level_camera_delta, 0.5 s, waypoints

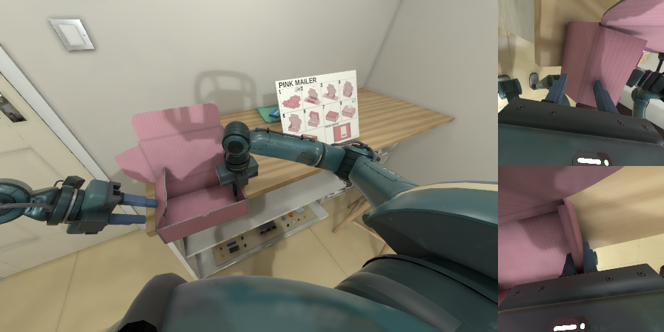R -36 417 346, -3 100 8, 91 0 41, 9. L -252 354 228, 60 71 36, 65 -70 30, 50. Base. Head -25 42. Camera 1241, 0 67 74, 100 0 0

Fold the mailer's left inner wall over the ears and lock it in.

R499501499500498501491 L517511526485500534501 B500500500 E500498
